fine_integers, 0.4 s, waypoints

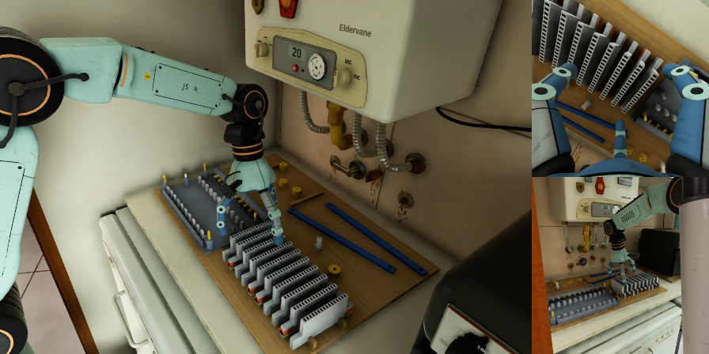R 446 -45 101, -1 -23 -97, 3 97 -23, 128, tips 0 -73 146, 62 36 147, -62 36 147. Base. Camera 119 -526 580, 50 69 -53, 82 -58 1
44562,-4538,10094,-468,-31082,3678,12793,0,-7258,14631,6210,3574,14657,-6212,3574,14656,0,0,0

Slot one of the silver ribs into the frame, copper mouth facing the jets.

44667,-4599,7041,-479,-31108,3862,12841,0,-7258,14616,6249,3584,14648,-6251,3584,14648,-11,-9,0
